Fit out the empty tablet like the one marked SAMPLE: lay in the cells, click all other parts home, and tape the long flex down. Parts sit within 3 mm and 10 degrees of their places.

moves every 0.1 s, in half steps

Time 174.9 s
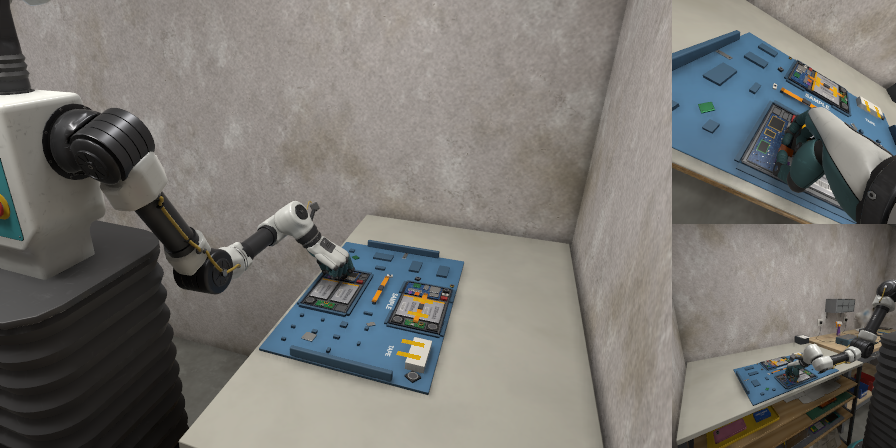C523 R500662537507598519593500464003t518533607i519558608m506545563r490543556l478542551e428618469

R498500500
R498502500
hold
hold
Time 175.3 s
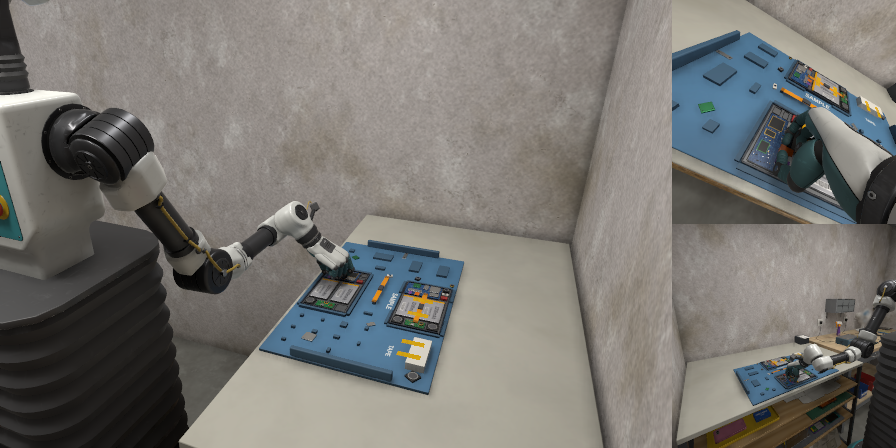C523 R500662537507598520593500464003t518533607i519558608m506545563r490543556l478542551e428618469

R498496500
hold
hold
R498498500
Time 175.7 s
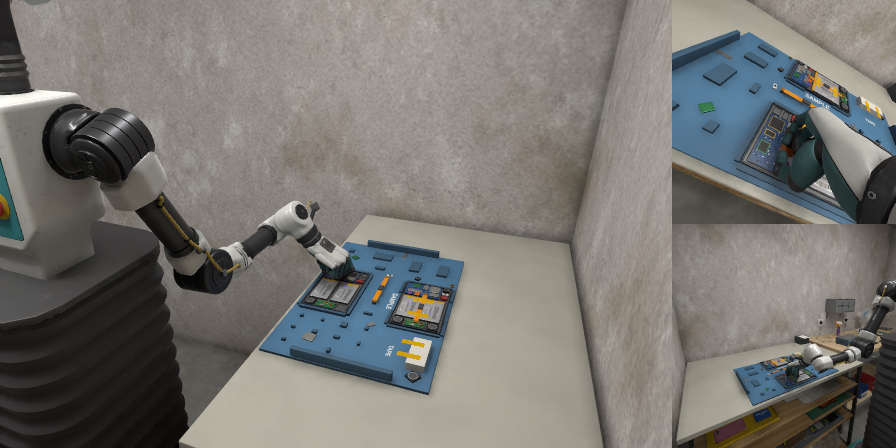C523 R500662537507598519593500464003t518533607i519558608m506545563r490543556l478542551e428618469

R498496500
hold
hold
hold
